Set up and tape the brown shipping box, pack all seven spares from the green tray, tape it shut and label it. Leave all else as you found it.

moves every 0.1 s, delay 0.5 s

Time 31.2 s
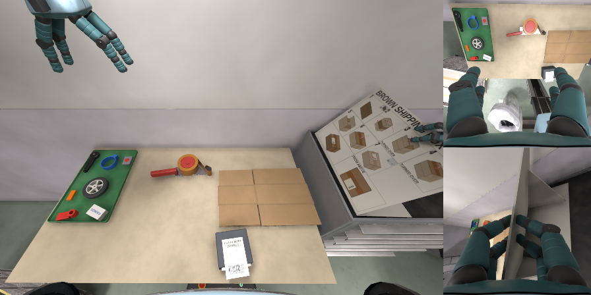C550 R654593341446554565576564510000t519492630i519504629m481504629r481492630e622557260 L430537340500600500600500501112t519566631i519434631m481434631r481566631e406505270 E500550

hold
Rt500521488i500473482m500472480r500533476
Rt500508497i500490495m500490495r500513494
Rt500499500i500501500m500501500r500499500
Rt500497500i500503500m500503500r500497500
Rt500496500i500505500m500504500r500495500
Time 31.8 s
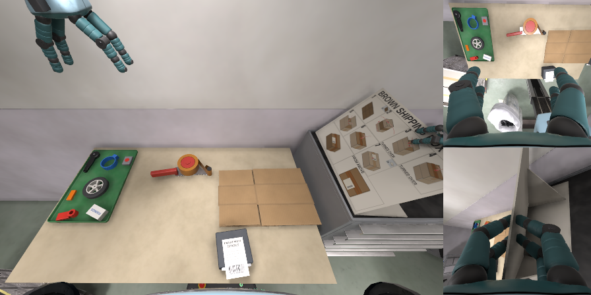C550 R656594341446552566576565511000t519491630i519503629m481504629r481492630e620558264 L430537340500600500600500501112t519566631i519434631m481434631r481566631e406505271 E500550

Rt500486500i500518501m500518500r500485500
Rt500486500i500518501m500521500r500487500
Rt500491500i500514501m500514500
Rt500498500m500505500r500496500
hold
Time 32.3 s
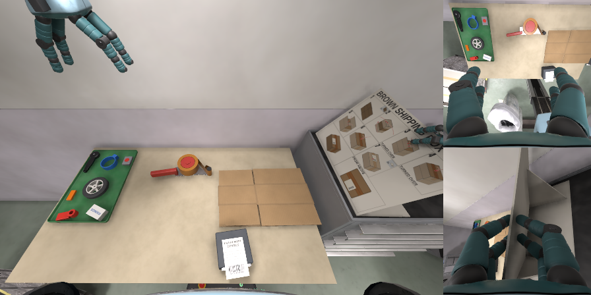C550 R655594341446552566575565510002t519488631i519506629m481507630r481489631e620558264 L430537340500600500600500501112t519566631i519434631m481434631r481566631e406505270 E500550

R499498498500500499500e496499508
R504489495500499496500e495493511
R510479493500499492500e497487508
R517469491500500485500e503481496
R522463489500500480500
